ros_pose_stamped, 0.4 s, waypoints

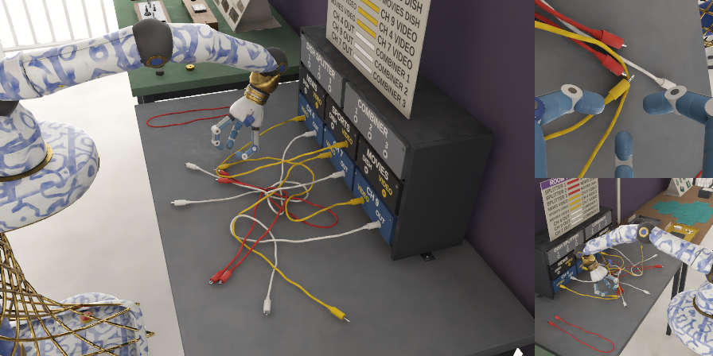R 545 28 866, -52 -14 -84, -60 76 25, 40, tips 0 -28 133, 24 14 133, -24 14 133. Base. Camera 318 -1071 1628, 23 76 -60, 96 -29 -1
pose: {position: {x: 0.5450, y: 0.0279, z: 0.8659}, orientation: {x: 0.348, y: -0.895, z: -0.032, w: 0.279}}
gripper: {position: 0.0399}
thumb: {thumb_x: 0.0000, thumb_y: -0.0281, thumb_z: 0.1330}
index: {index_x: 0.0240, index_y: 0.0141, index_z: 0.1329}
middle: {middle_x: -0.0241, middle_y: 0.0138, middle_z: 0.1329}
base: {forward: 0.0000, left: 0.0000, turn_left: 0.000}

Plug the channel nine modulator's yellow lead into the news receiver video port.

pose: {position: {x: 0.5343, y: 0.0214, z: 0.8617}, orientation: {x: 0.220, y: -0.937, z: -0.050, w: 0.267}}
gripper: {position: 0.0402}
index: {index_x: 0.0242, index_y: 0.0143, index_z: 0.1328}
middle: {middle_x: -0.0246, middle_y: 0.0136, middle_z: 0.1328}
base: {forward: 0.0001, left: 0.0000, turn_left: 0.000}
